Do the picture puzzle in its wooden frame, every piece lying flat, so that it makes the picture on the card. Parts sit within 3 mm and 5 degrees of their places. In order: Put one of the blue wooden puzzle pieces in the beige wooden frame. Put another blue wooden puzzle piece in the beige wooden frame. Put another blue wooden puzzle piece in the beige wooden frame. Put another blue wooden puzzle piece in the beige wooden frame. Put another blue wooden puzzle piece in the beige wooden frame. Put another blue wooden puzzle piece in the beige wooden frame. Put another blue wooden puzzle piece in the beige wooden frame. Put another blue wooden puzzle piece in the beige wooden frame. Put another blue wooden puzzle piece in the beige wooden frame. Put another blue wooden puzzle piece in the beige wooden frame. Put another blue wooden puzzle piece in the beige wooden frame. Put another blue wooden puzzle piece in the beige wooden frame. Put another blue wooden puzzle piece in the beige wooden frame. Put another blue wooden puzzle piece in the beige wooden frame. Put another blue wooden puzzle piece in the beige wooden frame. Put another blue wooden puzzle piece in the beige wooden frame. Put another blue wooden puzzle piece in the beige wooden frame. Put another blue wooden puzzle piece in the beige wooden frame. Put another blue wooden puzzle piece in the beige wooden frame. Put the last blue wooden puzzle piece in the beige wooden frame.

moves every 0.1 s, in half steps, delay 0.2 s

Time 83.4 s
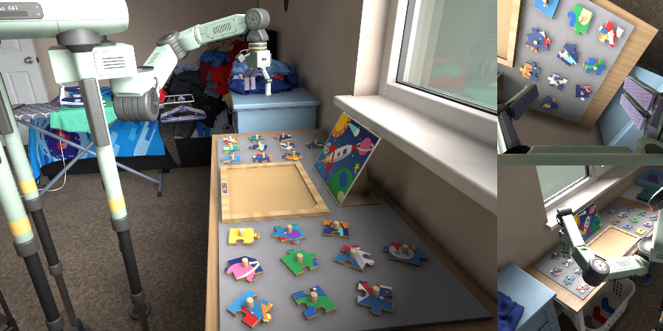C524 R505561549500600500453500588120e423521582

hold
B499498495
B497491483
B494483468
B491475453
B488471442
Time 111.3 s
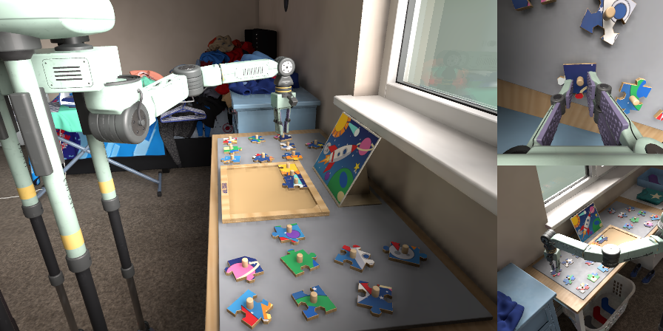C524 R529603565500600500410500456019e445547534

R500502500
hold
hold
R500500500500500500497
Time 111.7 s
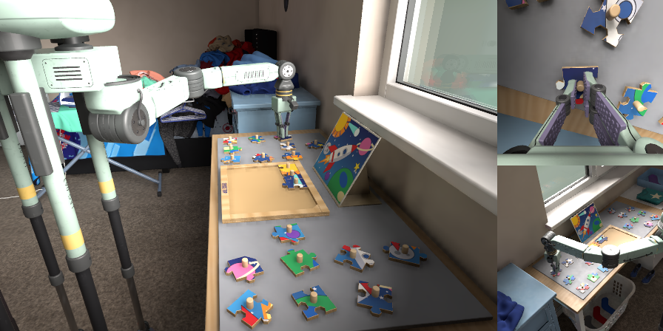C524 R530605565500600500410500456010e445547534

R500498500
R500488500
R501474498
R501456494
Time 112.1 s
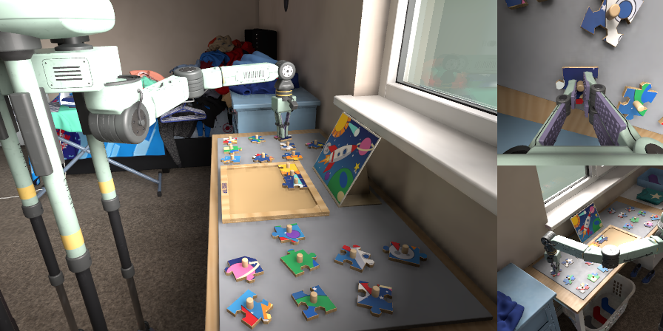C524 R529604565500600500410500456009e445547534

R500446487500498500500
R499456464500492500500
R498472437500486500500
R499490404500480500500
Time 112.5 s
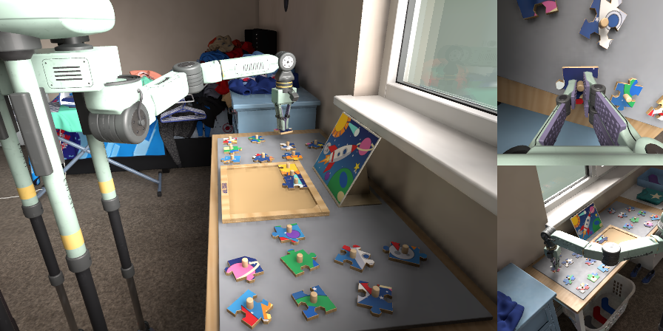C524 R530594562500600500411500454009e444542533

R501498381500474500500
R501500366497466501500
R500500363497460501500e501494498
R500500363497458501500
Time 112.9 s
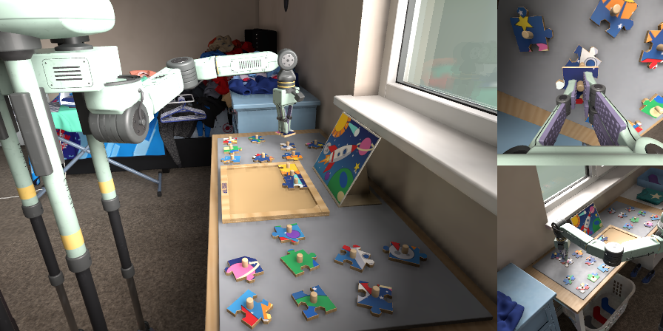C524 R530593541500600501420501440009e440540534

R500500359498454499500
R498500362498454499500
R499500360497454501500
R500500359497454501500
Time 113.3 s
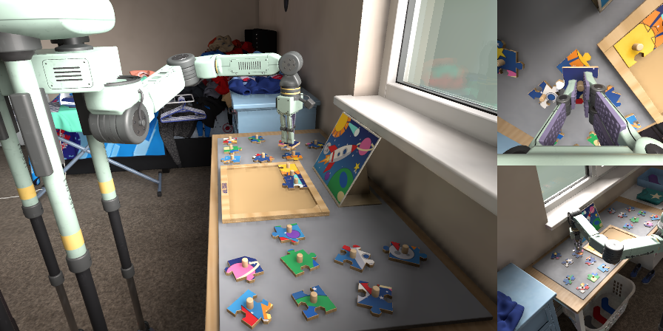C524 R530593511501600501443501418009e441537533

R502500359497454501500
R499500365497458501500
R500500363498460499500
R501500366500464500500
